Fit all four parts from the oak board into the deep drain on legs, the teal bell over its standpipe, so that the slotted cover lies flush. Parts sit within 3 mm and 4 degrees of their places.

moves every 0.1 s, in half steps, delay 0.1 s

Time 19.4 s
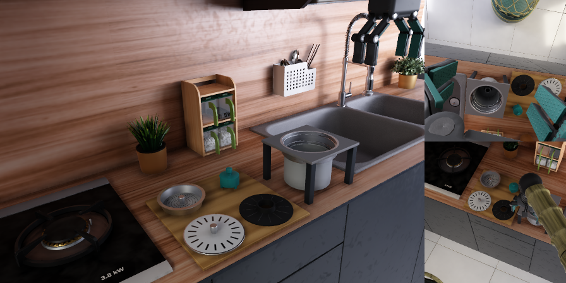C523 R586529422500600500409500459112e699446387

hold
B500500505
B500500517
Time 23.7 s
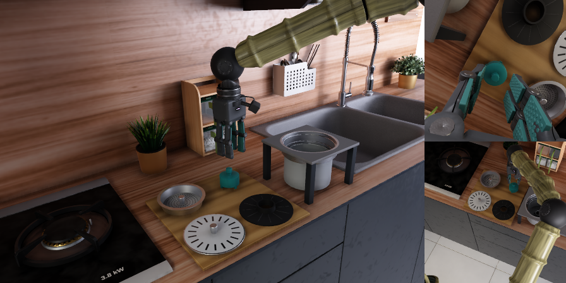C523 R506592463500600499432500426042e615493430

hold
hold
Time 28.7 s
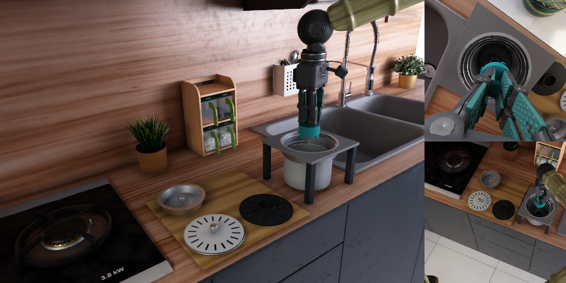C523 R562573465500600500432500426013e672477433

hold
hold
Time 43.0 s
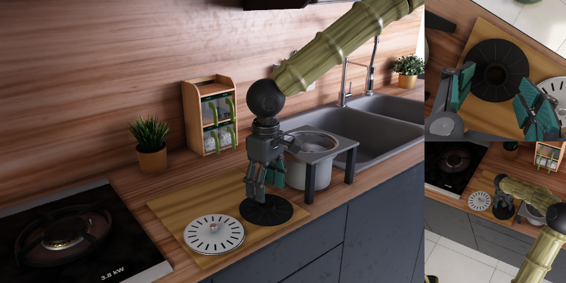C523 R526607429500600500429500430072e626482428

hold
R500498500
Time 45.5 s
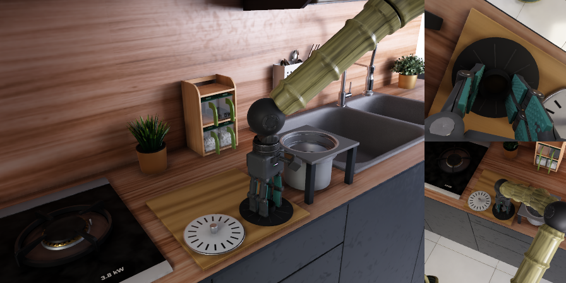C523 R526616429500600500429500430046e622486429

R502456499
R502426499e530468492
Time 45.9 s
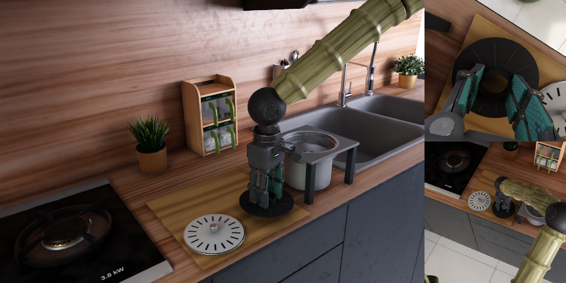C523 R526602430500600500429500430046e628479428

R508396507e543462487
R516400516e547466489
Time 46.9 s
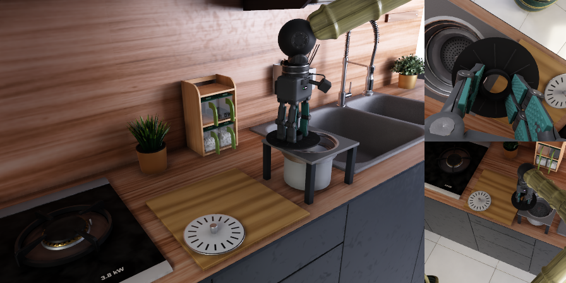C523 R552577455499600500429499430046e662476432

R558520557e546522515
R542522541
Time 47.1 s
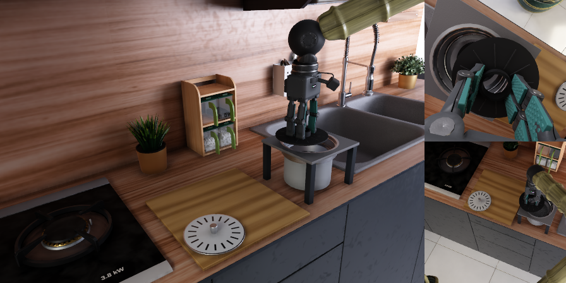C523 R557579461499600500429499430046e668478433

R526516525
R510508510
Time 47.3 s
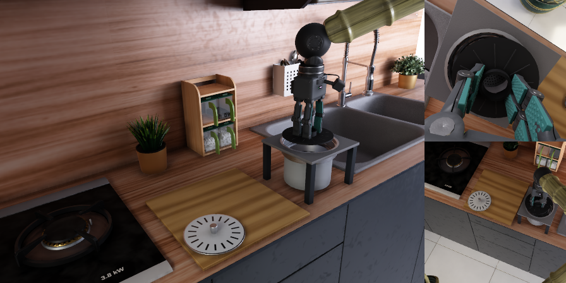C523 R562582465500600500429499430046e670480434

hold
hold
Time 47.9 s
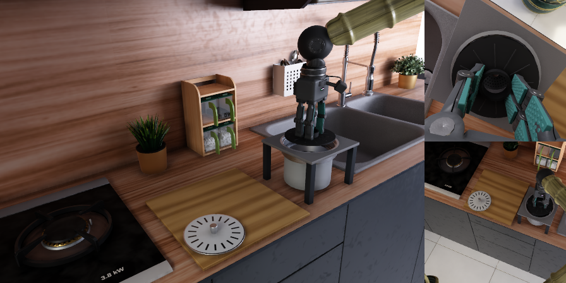C523 R562583466500600500429500430046e670480434

R499538498
R499532498e493514508
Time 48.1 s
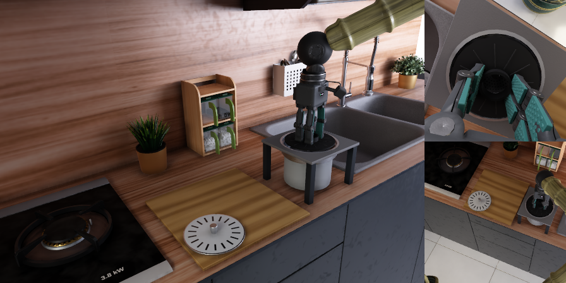C523 R562587466500600500429500430046e668481435

R499524498e496514509
R500518500
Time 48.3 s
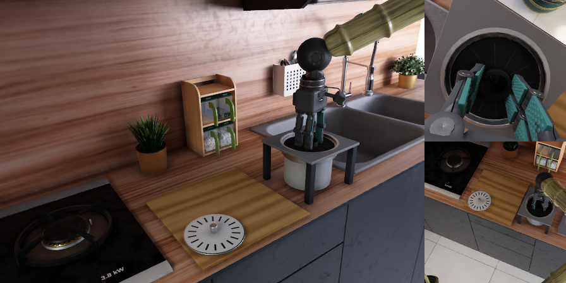C523 R562590465500600500429500430046e668483436

R500512500
R499510498
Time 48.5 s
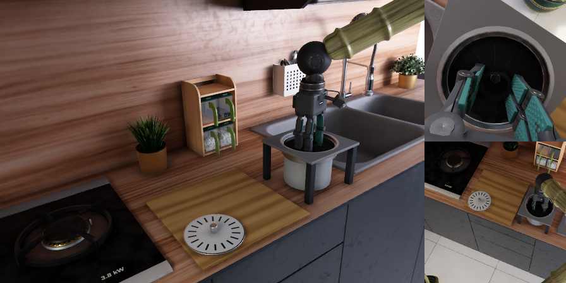C523 R562592466500600500429500430046e668483436

hold
hold
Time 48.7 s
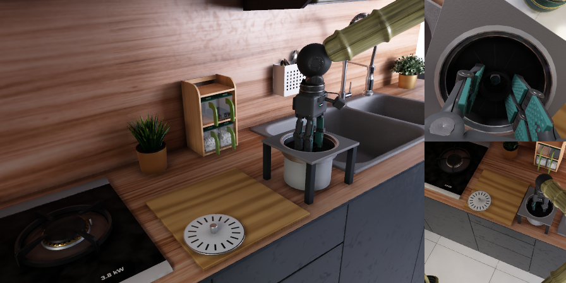C523 R562593466500600500429500430046e667483437

R499500498500500500522
hold
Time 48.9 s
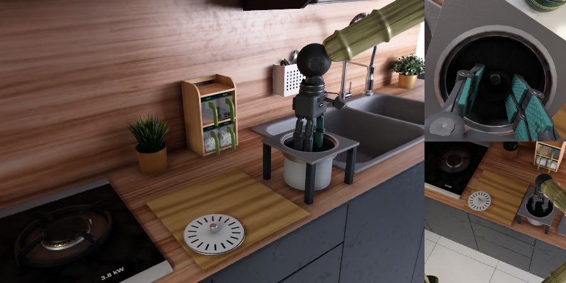C523 R562593466500600500429500430047e667483437

hold
hold
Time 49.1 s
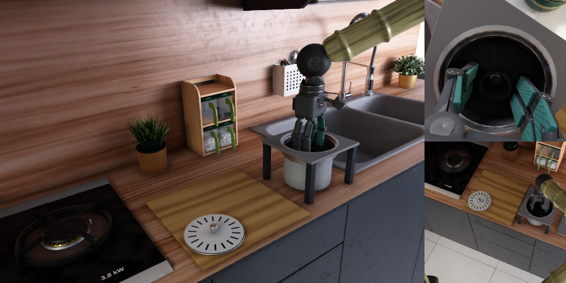C523 R562593466500600500429500430068e667483437

hold
hold
R498476497
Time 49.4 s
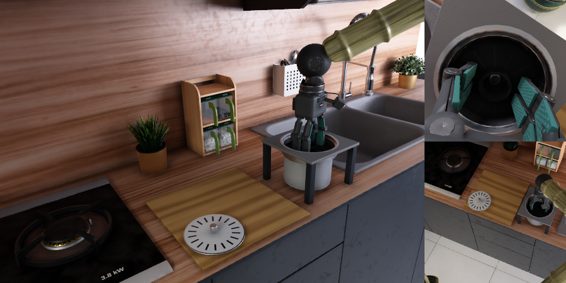C523 R562592466500600500429500430068e667483437

R491452492
R469434474e488474484
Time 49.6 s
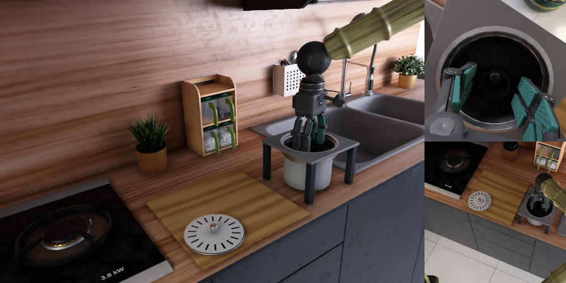C523 R561586465500600500429500430068e668481435

R445436453500500500474e466472480
R426458439e442472480
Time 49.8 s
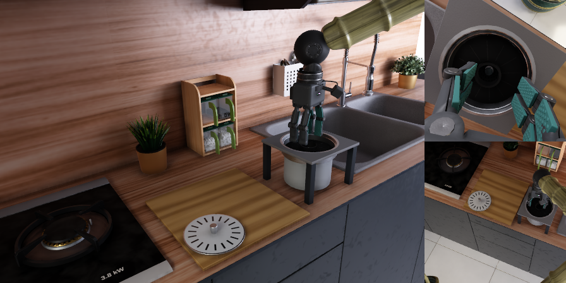C523 R556581460500600500429500430068e665478433

R415482431e425478481
R410494427e415482480
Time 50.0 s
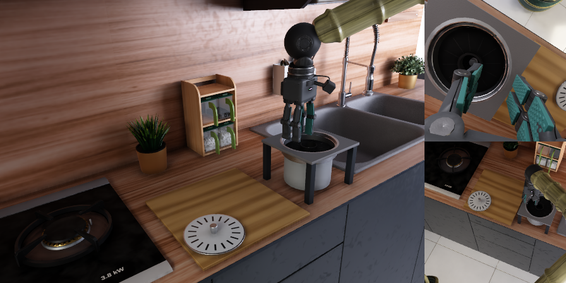C523 R545579451500600500429500430042e656475431

R412500426e415488480
R412506426e414492478
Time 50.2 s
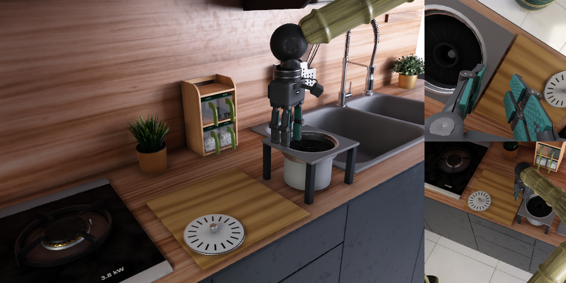C523 R535579443500600500428500430042e647474429

R412514426e412498479
R414526430e412506479
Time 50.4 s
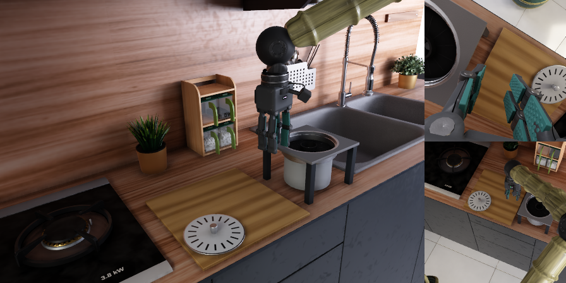C523 R526580435500600500428500430042e638473426

R415536431e409512478
R418542434e411516477
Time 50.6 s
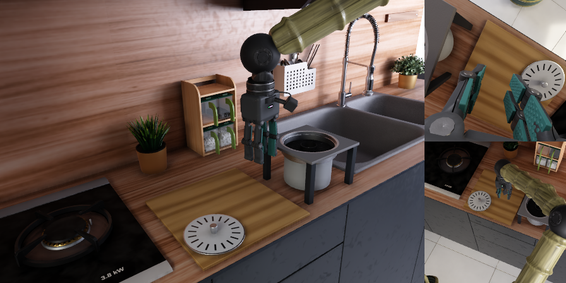C523 R517585428501600500429500430042e627474423

R420546433e411520477
R420548433e412526475
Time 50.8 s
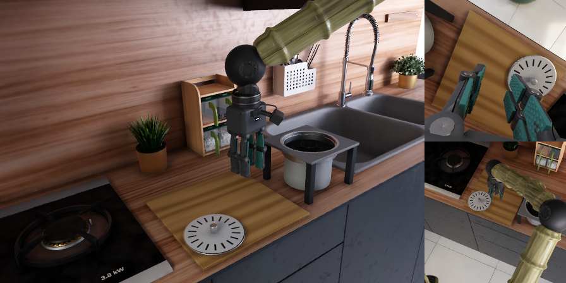C523 R508590421500600500428500430042e618477421

R422550436e412530472
R428556442e418534473
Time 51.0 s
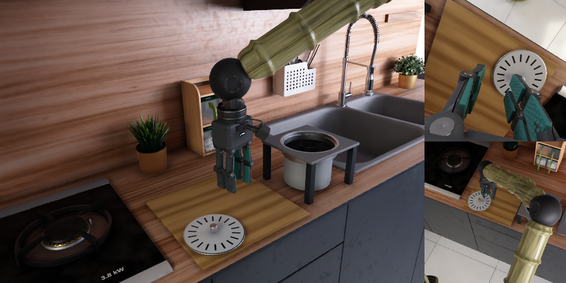C523 R502594416501600500428500430042e608480418

R440558452e428534479
R461550469e449530488
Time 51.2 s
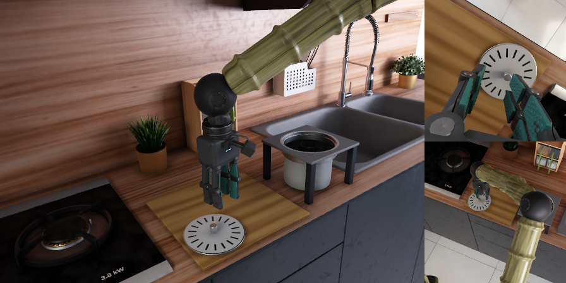C523 R495600410501600500429500430042e600484415

R479538484e471520494
R494520494e487512498
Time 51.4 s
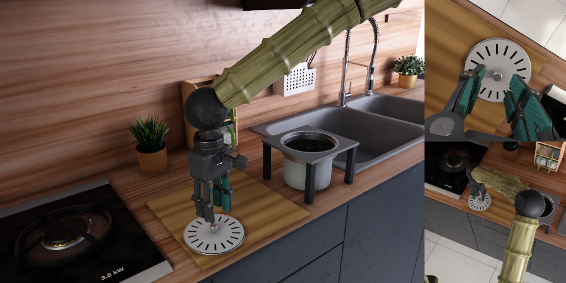C523 R492605408500600500428500430042e596486414

R499506498e498504501
hold
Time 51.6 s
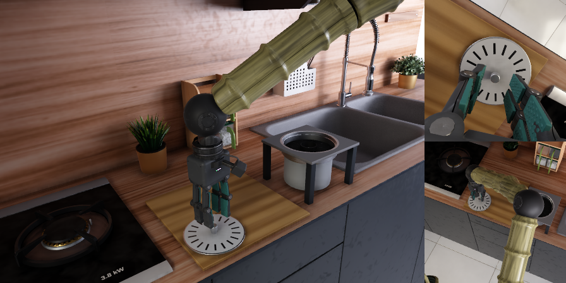C523 R492606408500600500428500430042e596487414

hold
R502516499
R502530499
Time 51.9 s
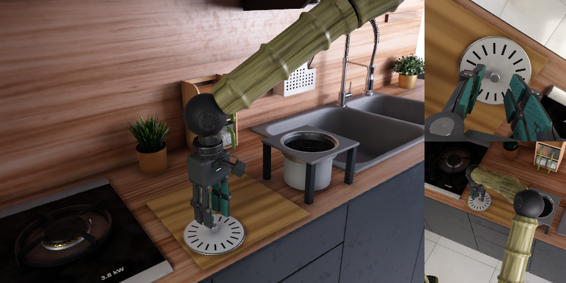C523 R492606408500600500429500430042e595487414

R500536500
R500530500
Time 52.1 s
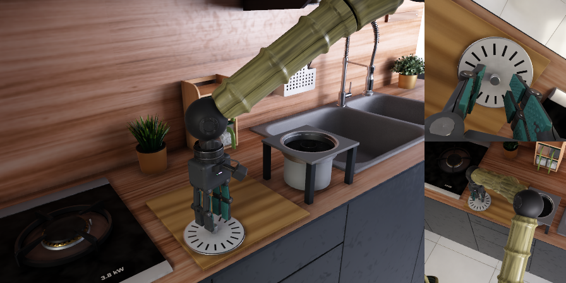C523 R492611408500600500429500430042e594489414

R502522499
R500514500
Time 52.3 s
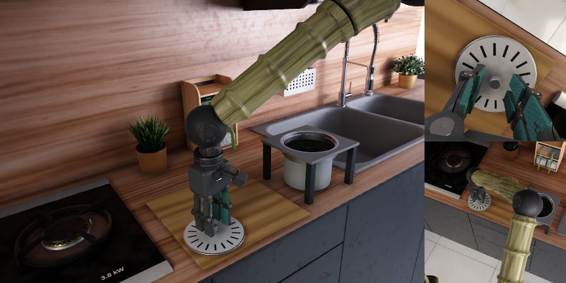C523 R492613408500600500429500430042e593490414

R500508500
hold
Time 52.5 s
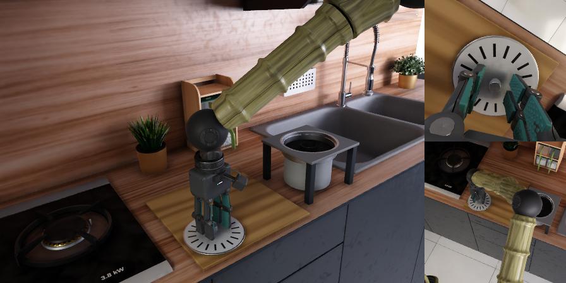C523 R492615408500600500429500430042e593490415

hold
R500498500500500500460
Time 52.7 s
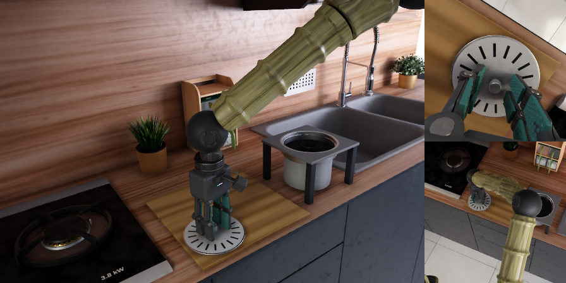C523 R492615408500600500429500430042e593490415

R500498500500500500460
R500500500500500500460
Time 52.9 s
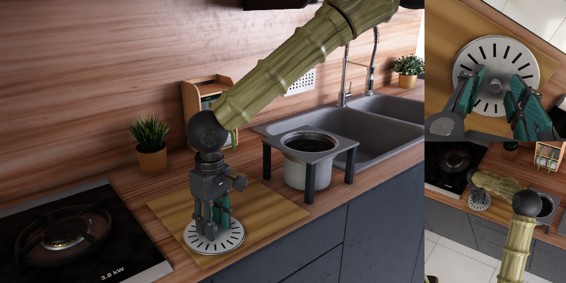C523 R492614408500600500429500430030e593490415

R500500500500500500470
hold
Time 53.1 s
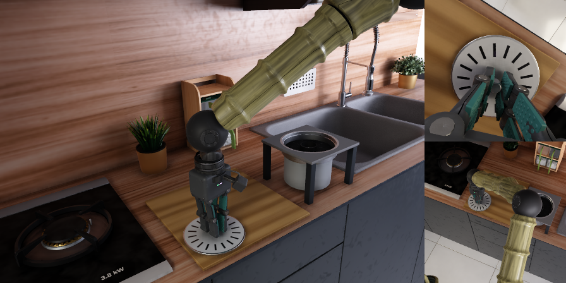C523 R492614408500600500429500430014e593490415

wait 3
R509478504e515490505
R520456514e531478510
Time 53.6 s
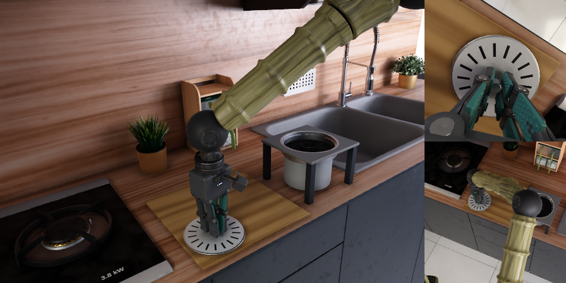C523 R493613408500600500429500430014e594489415

R538432529e555464515
R553420541e571458519
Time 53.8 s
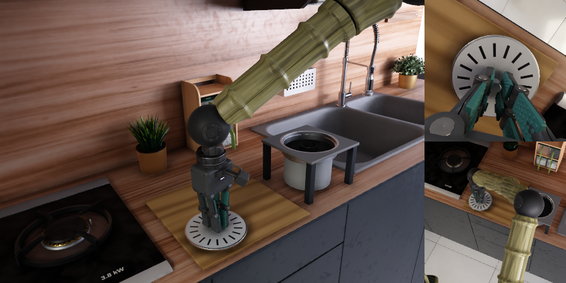C523 R495609410500600500429500430014e599486416

R564416551e582456522
R566422554e584460521
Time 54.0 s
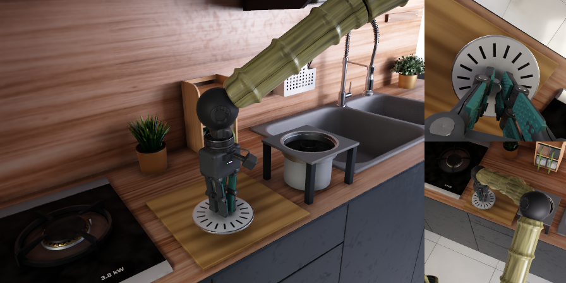C523 R501600415499600500429499430014e609481419

R569426555e585466520
R569426555e586470517
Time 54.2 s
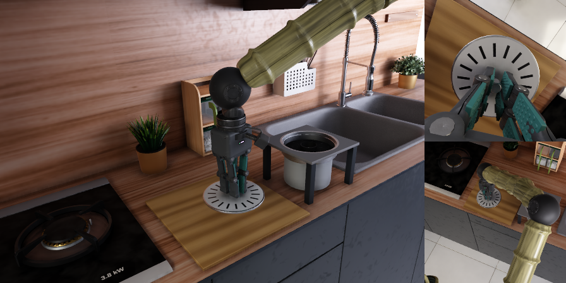C523 R510590423499600500429499430014e618477421

R572428558e588472516
R576434560e588478516
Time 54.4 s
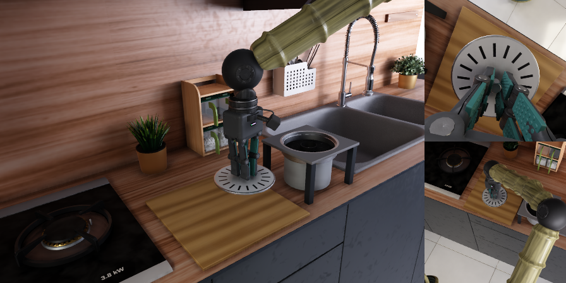C523 R516584427499600500429499430014e628474423

R579452565e587488519
R584470570e585496520
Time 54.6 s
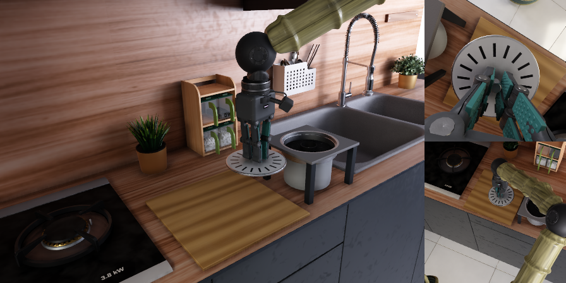C523 R524577434499600500429499430014e637472425

R587484572e585504523
R589492571e585510523
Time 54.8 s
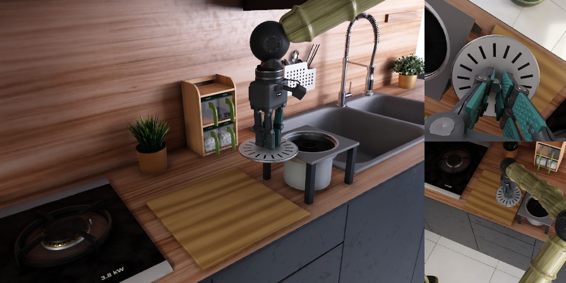C523 R533575442499600500428499430014e647472428

R589500571e581514520
R589504571e580516519
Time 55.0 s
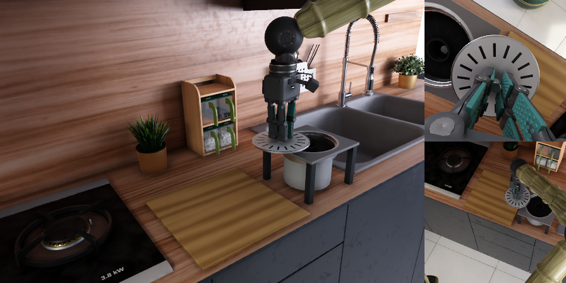C523 R545575451499600500429499430014e656474430

R583514568e570520517
R573522559e560522516
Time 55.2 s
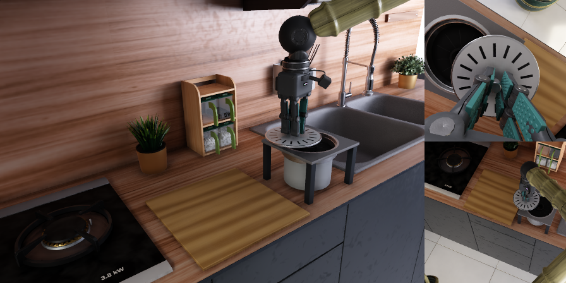C523 R552575457499600499429499430014e664476432

R553524544e540520514
R531520526e521514509
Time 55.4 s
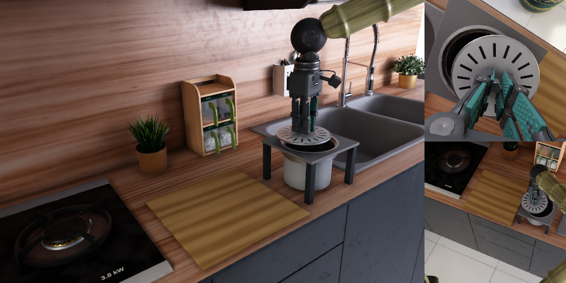C523 R560578463499600499429499430014e670479434

R512512509e506506503
Re500502500
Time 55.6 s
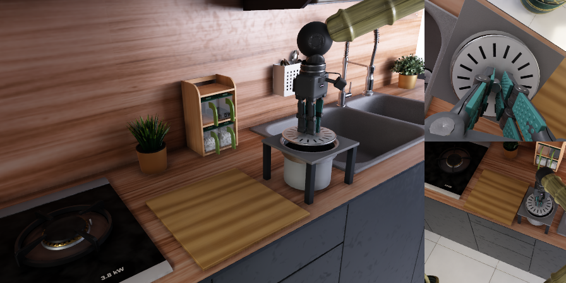C523 R562581466500600500429499430014e671480434

hold
hold
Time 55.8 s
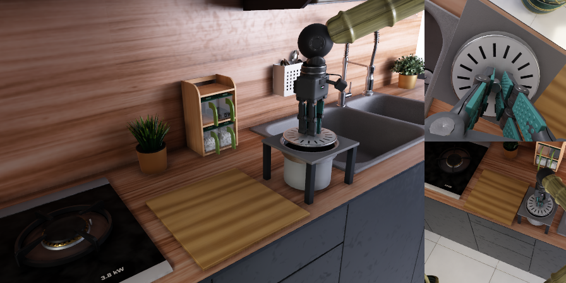C523 R562581466500600500429500430014e671480434

R500510500
R499520498
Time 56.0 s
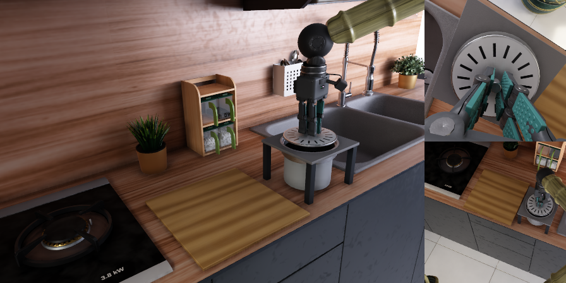C523 R562581466500600500429500430014e670480434

R499522498
R499516498
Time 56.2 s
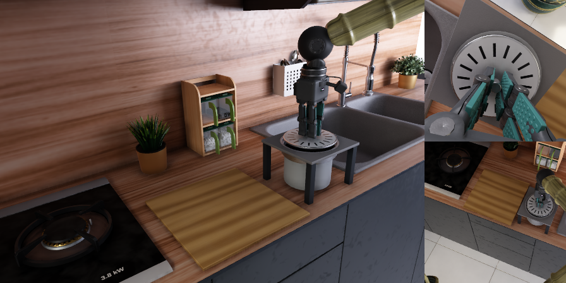C523 R562584466500600500429500430014e670480435

R501512497
R501508497
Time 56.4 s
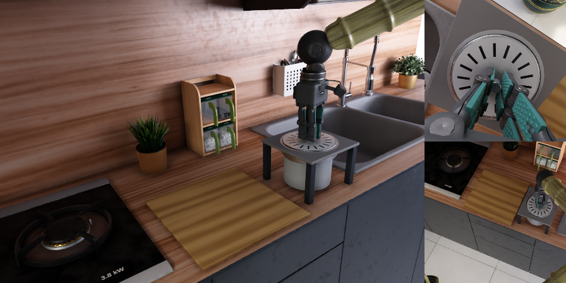C523 R562585466500600500429500430014e669481435

hold
hold
